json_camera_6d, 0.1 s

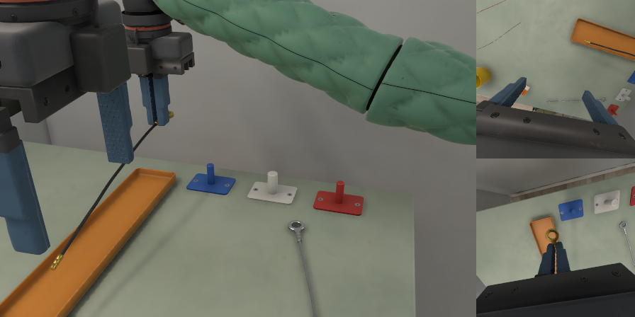R -119 -63 689, 3 89 46, 95 11 -27, 5. L -114 19 337, 3 89 46, 25 -46 86, 110. Camera 397, -2 -89 -46
{"right": {"position": [-0.119, -0.063, 0.689], "rotation": [0.296, -0.447, 0.844, 0.955, 0.113, -0.275], "gripper": 0.005}, "left": {"position": [-0.114, 0.019, 0.337], "rotation": [-0.969, -0.092, 0.229, 0.246, -0.455, 0.856], "gripper": 0.110}}

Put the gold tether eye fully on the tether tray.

{"right": {"position": [-0.146, -0.057, 0.693], "rotation": [0.288, -0.443, 0.849, 0.957, 0.113, -0.266], "gripper": 0.000}, "left": {"position": [-0.114, 0.019, 0.337], "rotation": [-0.969, -0.093, 0.229, 0.246, -0.455, 0.856], "gripper": 0.110}}
